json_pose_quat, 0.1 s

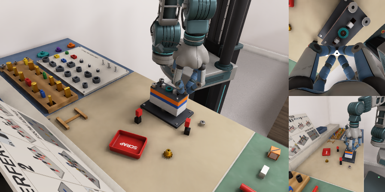R 328 361 122, 0 0 -100, -97 -26 0, 16, tips 0 -18 157, 18 0 157, 0 17 157, -17 0 157. Base. Camera 740 841 537, -38 -71 -60, -89 45 3
{"arm": {"position": [0.328, 0.361, 0.122], "rotation": [0.001, 0.793, -0.609, 0.000], "gripper": 0.016, "thumb": [0.000, -0.018, 0.157], "index": [0.018, 0.000, 0.157], "middle": [0.000, 0.017, 0.157], "ring": [-0.017, 0.000, 0.157]}, "base": [0.000, 0.000, 0.000]}

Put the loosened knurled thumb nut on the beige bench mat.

{"arm": {"position": [0.328, 0.361, 0.116], "rotation": [0.002, 0.795, -0.607, 0.000], "gripper": 0.021, "thumb": [0.000, -0.019, 0.157], "index": [0.020, 0.000, 0.157], "middle": [0.000, 0.020, 0.158], "ring": [-0.019, 0.000, 0.158]}}
